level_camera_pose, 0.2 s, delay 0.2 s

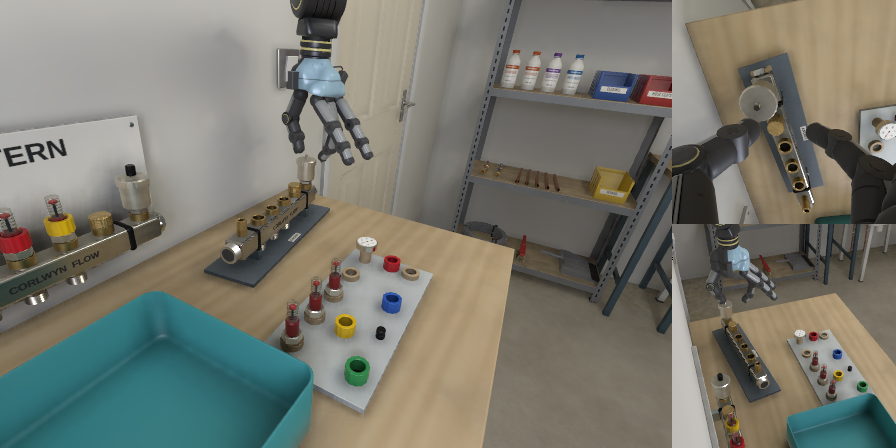R -38 204 755, 0 100 1, 76 1 -65, 47, tips 0 -37 176, 30 125 157, 0 33 178, -30 124 157. Camera 378, 3 45 89, 100 -7 0
R490551439500600501576501435047t500500500i500500500m500500500r500500500

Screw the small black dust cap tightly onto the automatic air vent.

R498553415500600500597500477021t500511499i500498502m500487498r500499502
